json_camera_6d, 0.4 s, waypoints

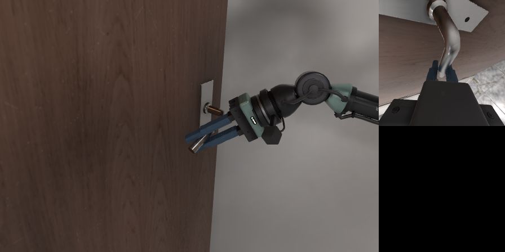R 11 33 682, -85 42 31, 52 75 41, 16. Camera 1330, 2 -89 -46
{"arm": {"position": [0.011, 0.033, 0.682], "rotation": [0.064, -0.513, 0.856, 0.518, 0.750, 0.411], "gripper": 0.016}}

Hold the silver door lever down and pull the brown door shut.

{"arm": {"position": [0.025, 0.055, 0.718], "rotation": [0.018, -0.769, 0.639, 0.719, 0.454, 0.526], "gripper": 0.000}}
